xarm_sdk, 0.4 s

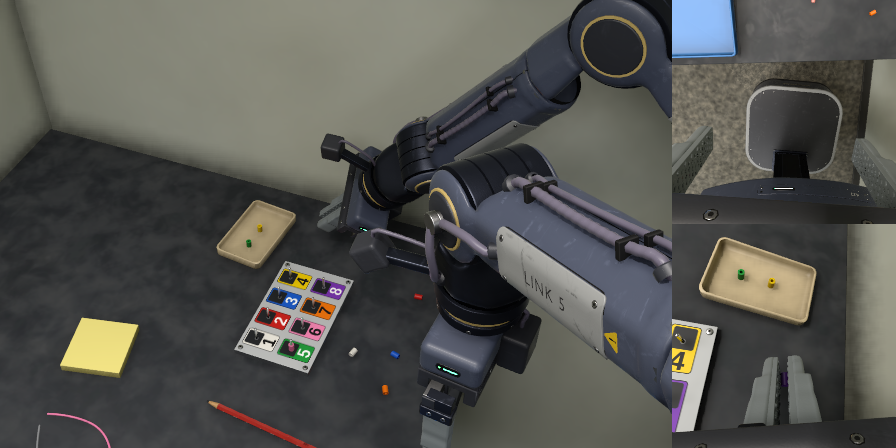R 685 -262 48, 62 -3 -78, 29 -92 27, 6. L 370 76 286, 0 0 -100, 0 -100 0, 110. Camera 258 502 928, 34 -62 -71, -88 -47 -1
right.set_servo_cartesian([684.5, -262.2, 48.1, 160.9, -34.2, 28.4])
right.set_gripper_position(48)
left.set_servo_cartesian([369.9, 75.7, 286.5, -180.0, 0.1, 0.0])
left.set_gripper_position(850)

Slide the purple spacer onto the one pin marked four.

right.set_servo_cartesian([684.9, -250.9, 58.9, 153.3, -22.6, 44.6])
right.set_gripper_position(39)
left.set_servo_cartesian([369.9, 76.0, 286.5, -180.0, 0.1, 0.0])
